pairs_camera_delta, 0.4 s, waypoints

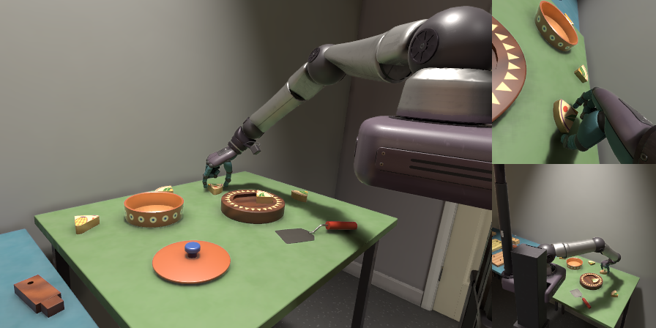R -106 70 1081, -16 90 41, -92 1 -39, 39, tips 15 10 125, 15 84 126, 6 43 75, -10 40 66, -21 39 60. Base. Camera 354, 7 -97 -24

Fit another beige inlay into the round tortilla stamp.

position x=+0 y=+2 z=+0 rotation rx=+0.0 ry=+0.0 rz=+0.5 grip=-11 thumb thumb_x=+0 thumb_y=+7 thumb_z=+0 index index_x=+0 index_y=-9 index_z=+0 middle middle_x=+0 middle_y=+0 middle_z=-1 ring ring_x=+0 ring_y=+0 ring_z=+0 little little_x=+0 little_y=+0 little_z=+0 | base forward=+0 left=+0 turn_left=+0.0
